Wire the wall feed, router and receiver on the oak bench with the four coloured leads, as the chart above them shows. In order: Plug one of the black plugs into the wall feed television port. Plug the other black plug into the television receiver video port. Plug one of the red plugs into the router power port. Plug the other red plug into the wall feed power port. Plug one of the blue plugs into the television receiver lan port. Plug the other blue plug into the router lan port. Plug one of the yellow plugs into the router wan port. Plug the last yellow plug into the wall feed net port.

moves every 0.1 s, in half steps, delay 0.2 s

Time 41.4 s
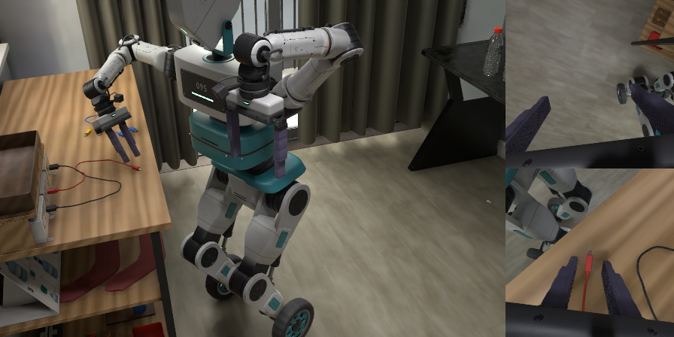C532 R381740662540587470441500419039e374672754 L491663516500600500429500571128e543612567

R497500499
hold
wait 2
R509518495499500498488
R513536491499500498487
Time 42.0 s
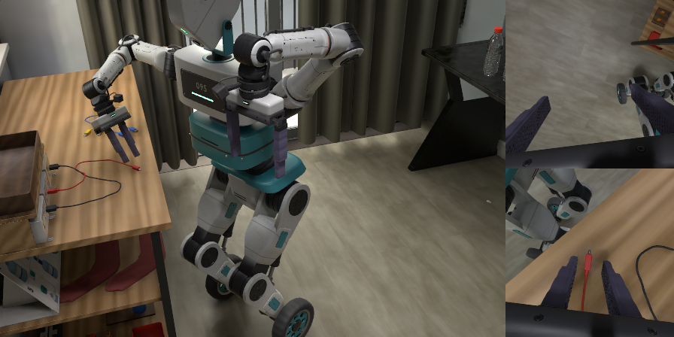C532 R381740662540587470441500420039e374672753 L491663516500600500429500571128e543612567

R510538493
R504530498
R503516501
R500504500
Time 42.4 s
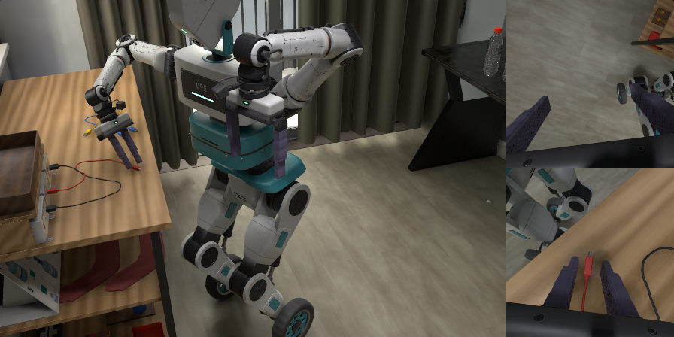C532 R383747660541586470441500419026e372671752 L491663516500600500429500571128e543612567

hold
R500500500500500500474
hold
hold
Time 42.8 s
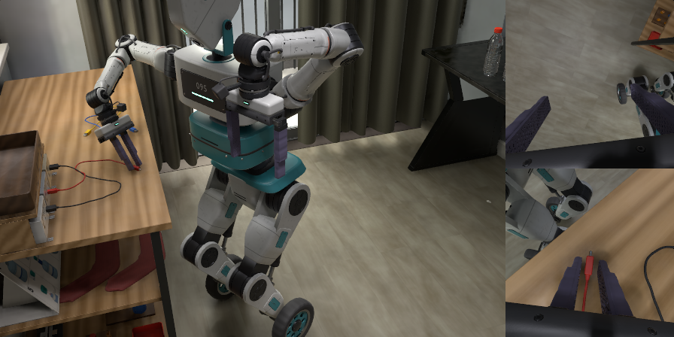C532 R383748660541586470441500419016e372671752 L491663516500600500429500571128e543612567

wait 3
R496470493
R493440483500504500500
R485426465500516500500
R478430446500532500500
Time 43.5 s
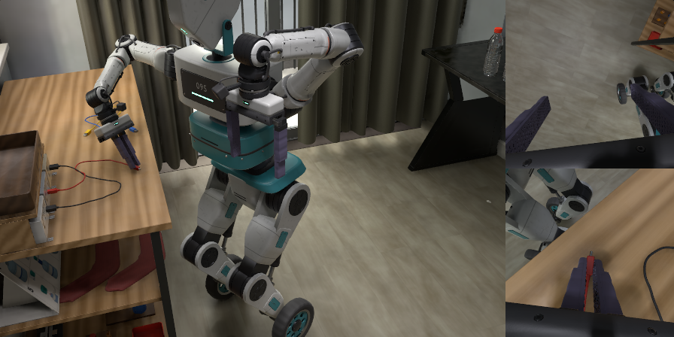C532 R382746660541586470441500420011e372671752 L491663516500600500429500571128e543612567

R469452430500550500500
R466478421500566500500
R464494417500572500500
R463500415498572501500
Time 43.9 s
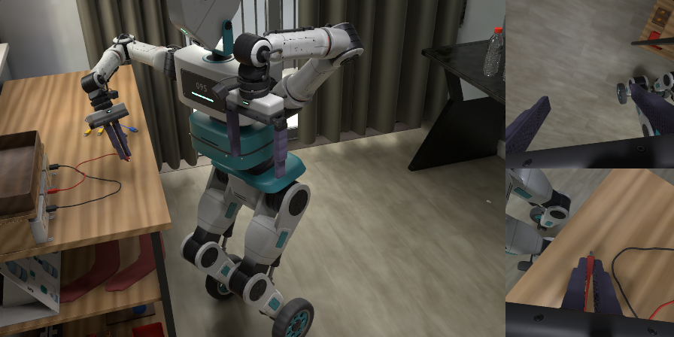C532 R378732649532587462424500436011e368669749 L491663516500600500429500571128e543612567

R464502417498572501500e459472441
R465500419498572501500e452462424
R463500420498570501500e450464409
R465502419498570501500e451480392
